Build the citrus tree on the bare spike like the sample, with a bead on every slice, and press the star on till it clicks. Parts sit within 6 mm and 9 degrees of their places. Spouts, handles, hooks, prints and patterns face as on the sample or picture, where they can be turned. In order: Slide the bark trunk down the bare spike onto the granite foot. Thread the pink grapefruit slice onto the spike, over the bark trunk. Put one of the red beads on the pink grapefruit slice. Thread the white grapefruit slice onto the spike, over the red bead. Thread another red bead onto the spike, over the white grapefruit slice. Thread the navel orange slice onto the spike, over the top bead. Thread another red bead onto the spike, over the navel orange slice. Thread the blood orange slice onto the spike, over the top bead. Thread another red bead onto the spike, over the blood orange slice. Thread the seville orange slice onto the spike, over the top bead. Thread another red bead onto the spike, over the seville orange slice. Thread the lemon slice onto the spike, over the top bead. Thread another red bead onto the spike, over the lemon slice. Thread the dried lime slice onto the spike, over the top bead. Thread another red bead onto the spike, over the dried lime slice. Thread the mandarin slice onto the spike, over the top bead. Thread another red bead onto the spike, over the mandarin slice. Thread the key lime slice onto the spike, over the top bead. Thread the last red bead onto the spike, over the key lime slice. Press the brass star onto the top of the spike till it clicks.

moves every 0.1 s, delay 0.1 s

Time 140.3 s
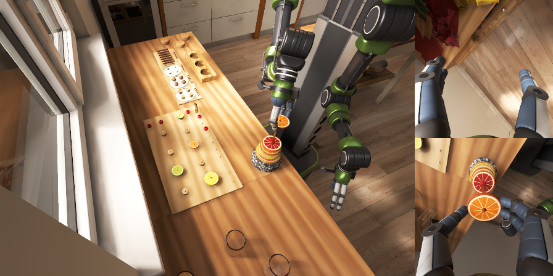C552 R561643376517598488557500582054t500464645i512535646m488535646e573650456 L637732350492589455539545581126t500575645i512426647m488426647e648680446

R499552502493500491500
R499553503495500493500
R500547502497500496500
R500538502498500498500
R500524501
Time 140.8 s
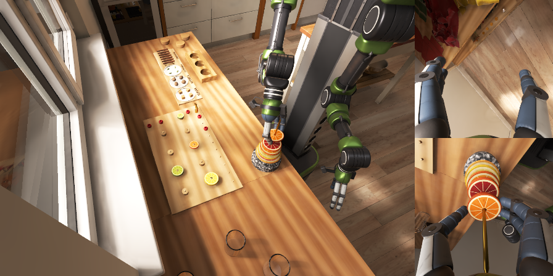C552 R561660376526595482557500582054t500464645i512535646m488535646e573659466 L637732350492589455539545581126t500575645i512426647m488426647e648680446

hold
hold
hold
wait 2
R501498502t500502500i500499500m500498500
R500496502t500499500i500499500m500499500
